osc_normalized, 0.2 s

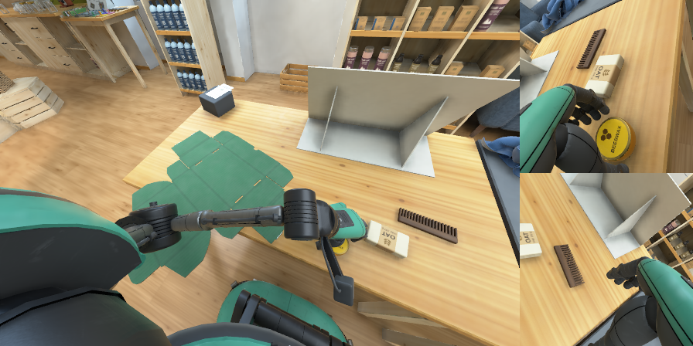R 387 -369 164, 0 0 -100, 86 50 0, 96, tips 15 -12 123, 21 106 124, 4 106 125, -13 107 122, -28 104 102. L 342 -51 28, 0 0 -100, -62 79 0, 69, tips 15 -6 124, 21 -89 125, 4 -90 125, -13 -89 121, -27 -89 109. Base. Head 24 40. Camera 177 34 471, 52 31 -79, 39 -92 -9

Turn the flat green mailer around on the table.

[0.000, 0.000, 0.000, 0.000, 0.000, 0.000, -1.00, 0.000, 0.000, 0.000, 0.000, 0.000, 0.000, 0.000, 0.000, 0.000, 0.000, 0.000, 0.000, 0.000, 0.000, 0.000, 0.027, 0.045, 0.132, -0.001, -0.001, 0.014, -0.45, 0.000, 0.000, 0.000, 0.000, 0.000, 0.000, 0.000, 0.000, 0.000, 0.000, 0.000, 0.000, 0.000, 0.000, 0.000, 0.000, 0.000, 0.000, 0.000, 0.000]
